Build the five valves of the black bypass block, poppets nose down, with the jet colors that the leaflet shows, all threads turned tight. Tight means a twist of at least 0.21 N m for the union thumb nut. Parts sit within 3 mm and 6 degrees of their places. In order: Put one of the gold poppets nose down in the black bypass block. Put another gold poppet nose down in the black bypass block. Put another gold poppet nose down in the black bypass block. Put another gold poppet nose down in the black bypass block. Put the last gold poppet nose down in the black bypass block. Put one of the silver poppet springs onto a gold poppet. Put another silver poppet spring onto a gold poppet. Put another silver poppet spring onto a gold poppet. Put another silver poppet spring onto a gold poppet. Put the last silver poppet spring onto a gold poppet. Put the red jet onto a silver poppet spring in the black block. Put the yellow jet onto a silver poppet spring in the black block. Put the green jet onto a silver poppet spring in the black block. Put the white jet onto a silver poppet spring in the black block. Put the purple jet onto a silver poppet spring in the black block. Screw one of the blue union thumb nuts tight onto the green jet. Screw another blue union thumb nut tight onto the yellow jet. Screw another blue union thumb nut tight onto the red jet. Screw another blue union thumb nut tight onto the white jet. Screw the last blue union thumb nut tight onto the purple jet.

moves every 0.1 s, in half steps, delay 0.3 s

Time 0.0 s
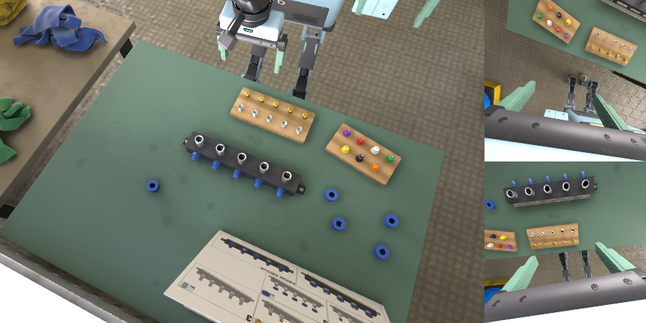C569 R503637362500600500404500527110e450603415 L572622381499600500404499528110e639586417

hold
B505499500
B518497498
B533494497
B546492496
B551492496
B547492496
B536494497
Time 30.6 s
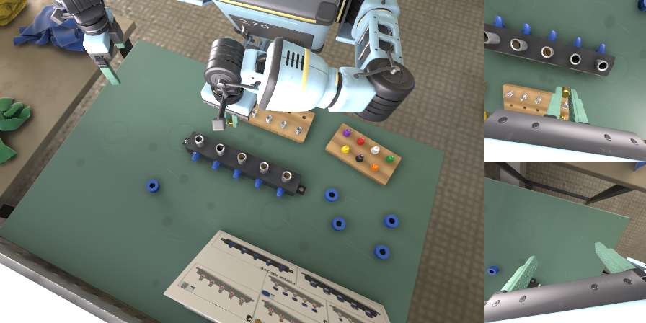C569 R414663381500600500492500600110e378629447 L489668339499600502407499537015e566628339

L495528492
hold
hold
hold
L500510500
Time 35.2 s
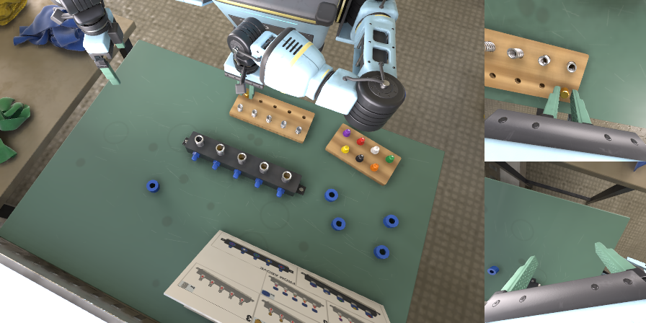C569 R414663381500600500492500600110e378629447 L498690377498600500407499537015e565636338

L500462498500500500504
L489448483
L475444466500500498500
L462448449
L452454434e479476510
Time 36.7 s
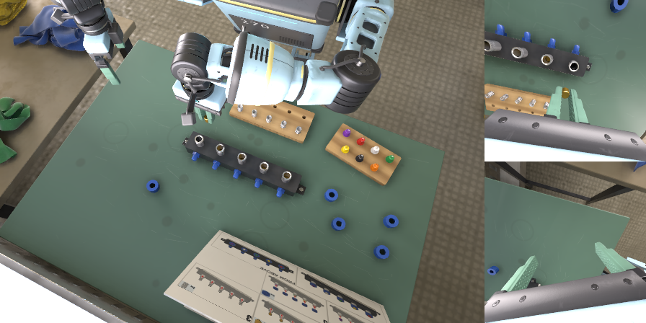C569 R414663381500600500492500600110e378629447 L473668342499600501407499537015e549628344

L500516500
hold
hold
hold
L500510500
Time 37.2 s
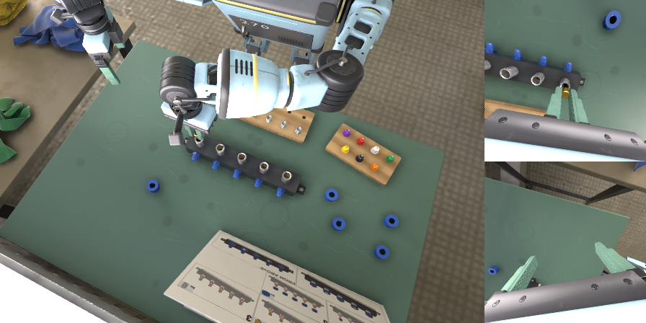C569 R414663381500600499492501600110e378629447 L468673335499600500407499537015e544630346

L500518498
L500524498
L500522500
L500512500
L500504500
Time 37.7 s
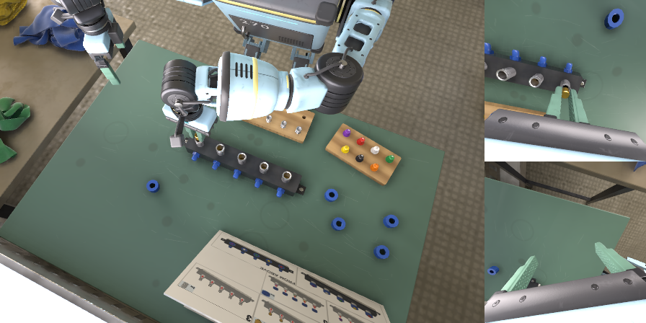C569 R414663381500600500492500600110e378629447 L468676335499600500407499537015e544632345

hold
hold
L500500500502500500513
hold
hold
hold
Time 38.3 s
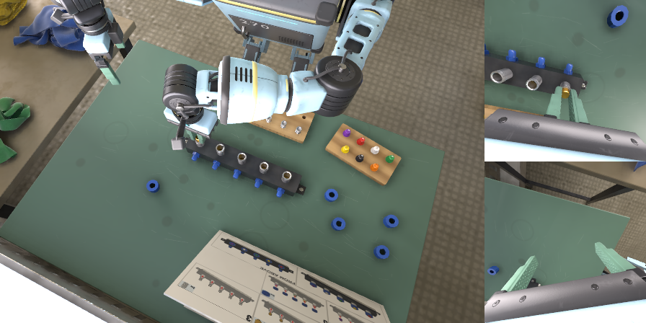C569 R414663381500600500492500600110e378629447 L468679335499600500407499537017e544634345

L500498500
L500484500
L502470504
L522468526
L545472552
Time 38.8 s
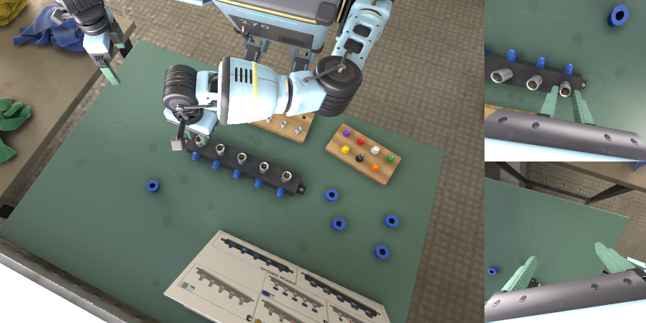C569 R414663381500600500492500600110e378629447 L468678335499600501407499537028e544634345

L562486571e563482481
L569502580
L571516584
L569524582
L560534571
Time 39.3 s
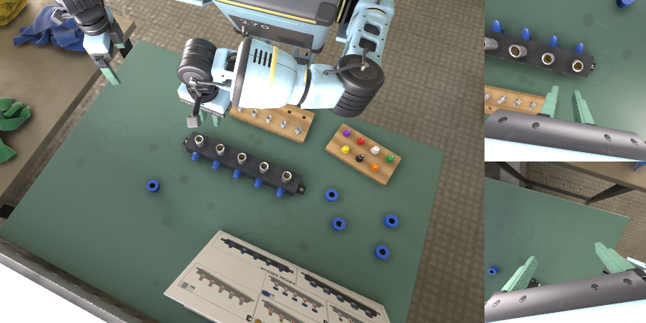C569 R414663381500600500492500600110e378629447 L478672347499600501407499537028e553630342

L549542556
L529542534
L511534513
L500520502500500500500
hold
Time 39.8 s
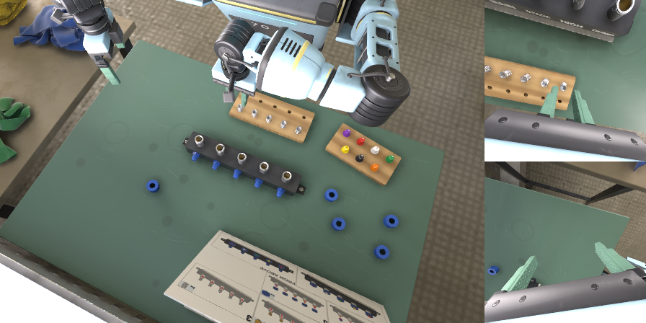C569 R414663381500600500492501600110e378629447 L493679364499600500407499537028e565632339

hold
hold
L500518500
L500532502e500514498
L500532500e502510498
L500520500
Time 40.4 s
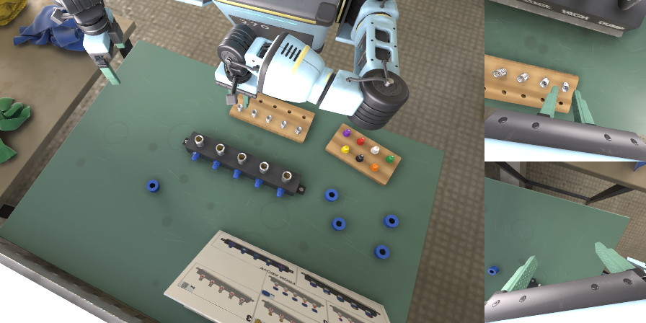C569 R414663381500600500492500600110e378629447 L494684366499600500407499537028e566635338

L500510500
hold
L500502500
L500500500500502500481
L500500500
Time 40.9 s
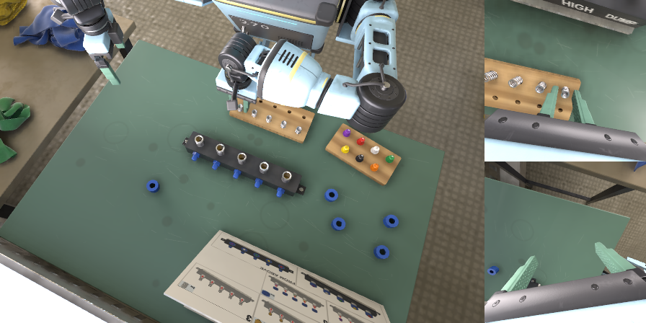C569 R414663381500600500492500600110e378629447 L494690366499600500407499537028e566637338

L500500500500500500500
hold
L500498500
L500482500
L498464496500500500504
L487450485
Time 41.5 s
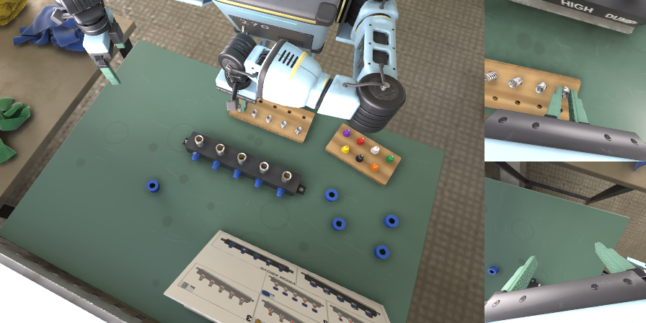C569 R414663381500600500492500600110e378629447 L494690366499600500407499537014e566637338

L473444470
L458446453
L449454440
L442462433
L442470431e451484516
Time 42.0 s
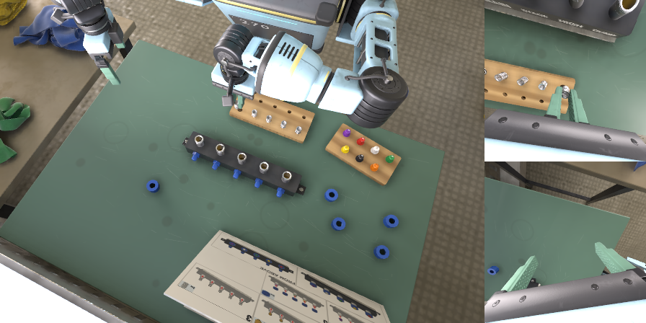C569 R415663381500600500492500600110e378629447 L491680363499600501407499537014e564633339

L440476429e446482521
L442484431498500500500
L451500440
L462512455
L478522474
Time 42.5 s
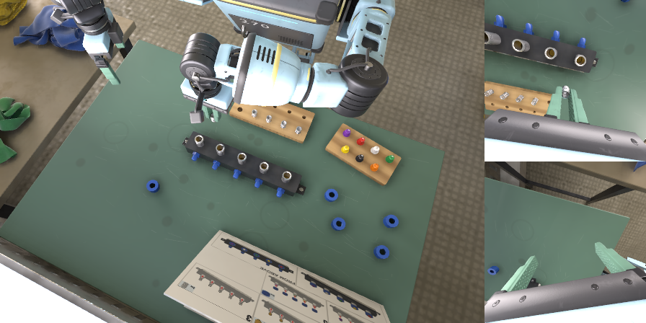C569 R414663381500600500492500600110e378629447 L477670345499600502407499537014e552628343

L491524491
L500516498
hold
hold
hold
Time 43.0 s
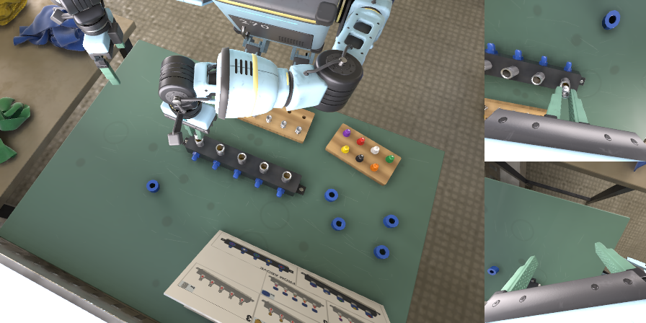C569 R414663381500600500492500600110e378629447 L468673335499600501407499537014e543631346

L500504502
L500508504
L500510502
L500510500
L500510500
L500510500
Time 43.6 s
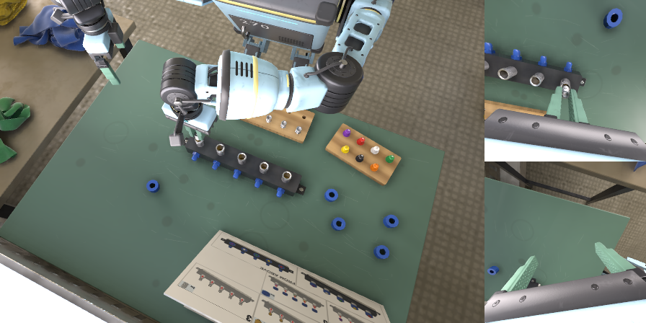C569 R414663381500600500492500600110e378629447 L468675335499600501407499537014e544632346

hold
hold
hold
L500506500
L500512500500500500514
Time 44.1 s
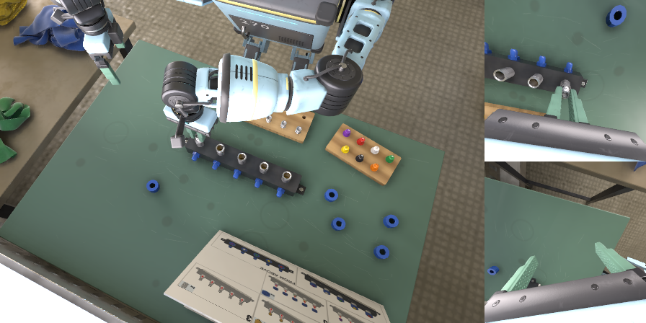C569 R414663381500600500492500600110e378629447 L468677335499600501407499537014e544633345

hold
hold
L500500500
L500498500
L500486500
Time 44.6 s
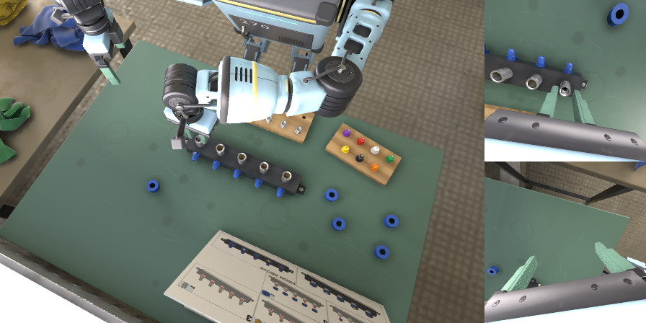C569 R414663381500600500492500600110e378629447 L468679335499600501407499537028e544634345

L504470504
L524466518
L547470534e549480484
L568482546e566484478
L577496554e576492477
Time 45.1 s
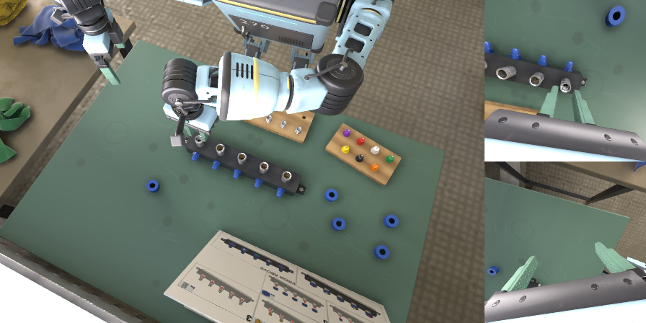C569 R414663381500600500492500600110e378629447 L469675336499600501407499537028e544632345

L581508557e577502479
L581512557e573504484
L581520557e571510486
L575524556e561508491
L562534545
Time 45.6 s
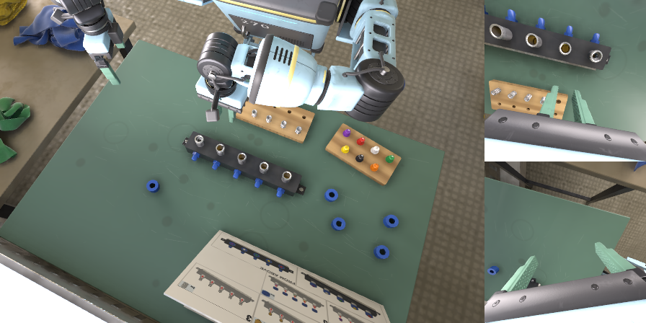C569 R414663381500600500492500600110e378629447 L488672350499600500407499537028e562629340

L547542534
L524540518
L509532507502500500500
hold
L500504500
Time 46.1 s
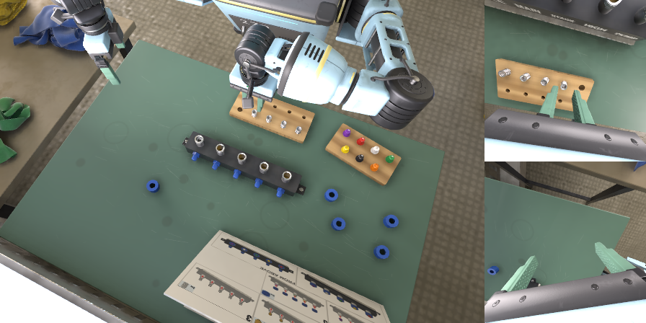C569 R414663381500600500492500600110e378629447 L504681361499600500407499537028e577633337

hold
hold
L498518498
L498534498
L500532500
L500520500
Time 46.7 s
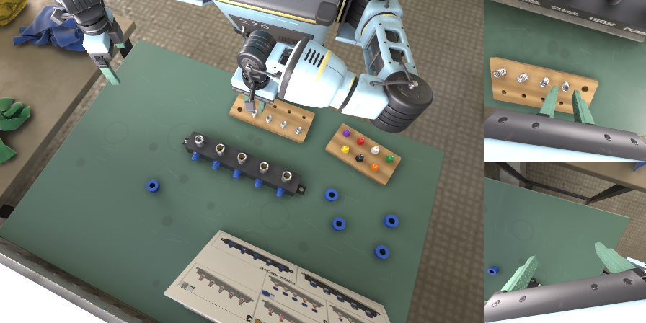C569 R414663381500600500492500600110e378629447 L505684362499600501407499537028e578635337

L500510500
hold
hold
L500500500500500500481
hold
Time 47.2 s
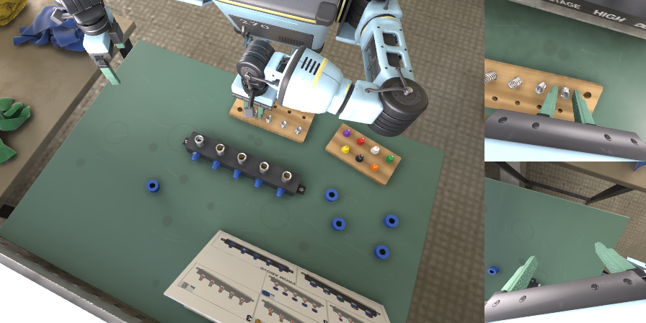C569 R414663381500600500492500600110e378629447 L504690361499600501407499537028e577639336

hold
hold
L500496500
L500482500500500500495
L498462496
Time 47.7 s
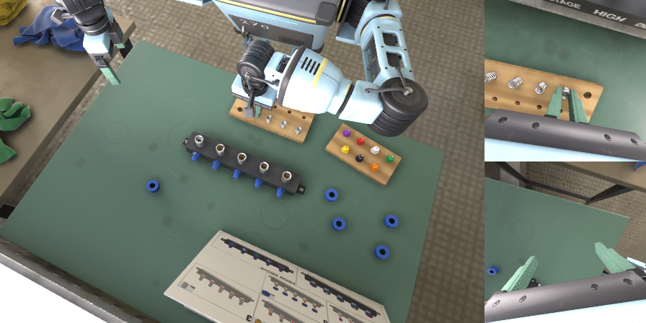C569 R414663381500600500492500600110e378629447 L504690361499600501407499537014e577639336

L486446477
L470438456
L454442436e472470506
L445450422e459470510
L440460413
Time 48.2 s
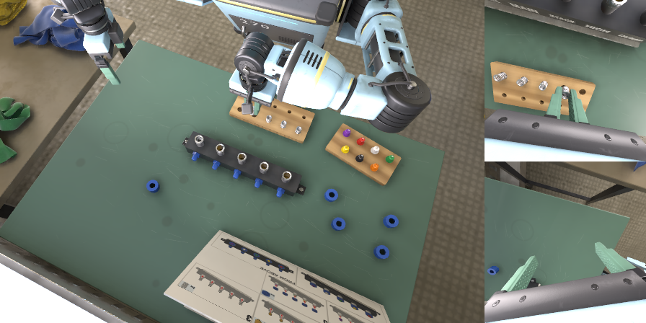C569 R415663381500600500492500600110e378629447 L502681358499600501407499537014e577636337

L440470413
L445482418
L452502430
L470520456
L489528483
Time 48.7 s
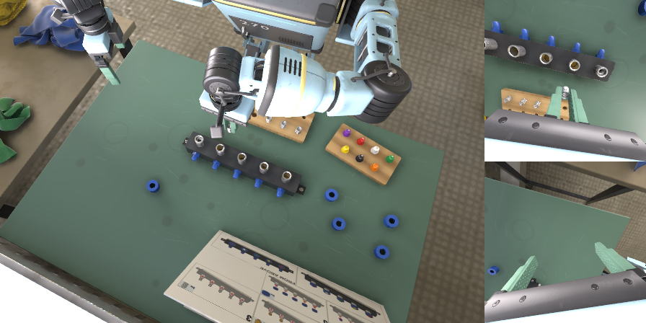C569 R414663381500600499492501600110e378629447 L488670337499600502407499537014e565630339

L498522498
hold
L500502500
hold
hold
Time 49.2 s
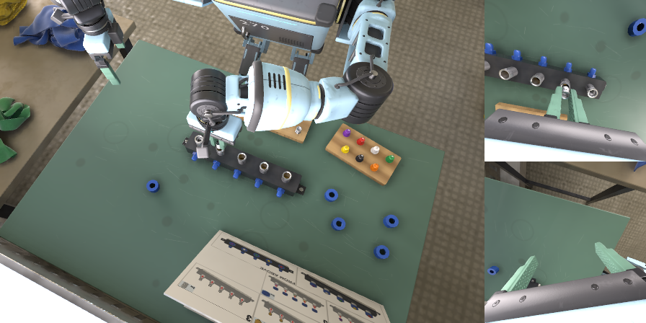C569 R415663381500600500492500600110e378629447 L483674329499600501407499537014e558632340

L500502502
L500506502
L500510502
L502510500
L502510500
L500510500e502498500
hold
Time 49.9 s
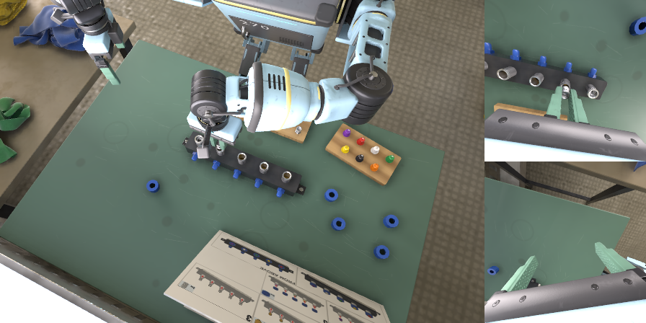C569 R414663381500600500492500600110e378629447 L483675329499600501407499537014e558633340

L500502500
L500502500
hold
L500500500
L500506500
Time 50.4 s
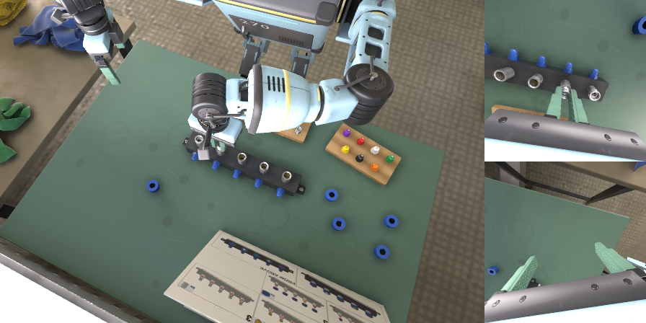C569 R414663381500600500492500600110e378629447 L483677329499600501407499537014e558633340

L500510500500500500514
L500508500
L500504500
hold
L500498500
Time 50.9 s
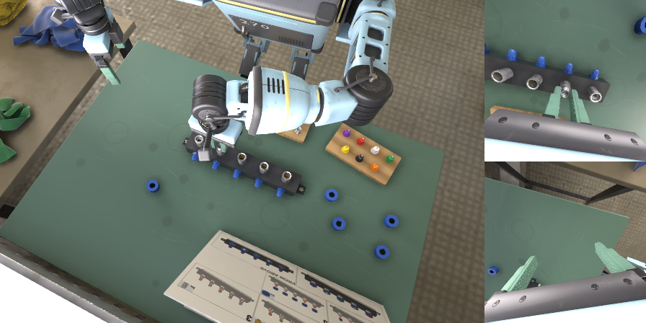C569 R414663381500600500492500600110e378629447 L483678329499600501407499537025e559634340

L500484500
L504470502
L522466518
L543470536
L561484551
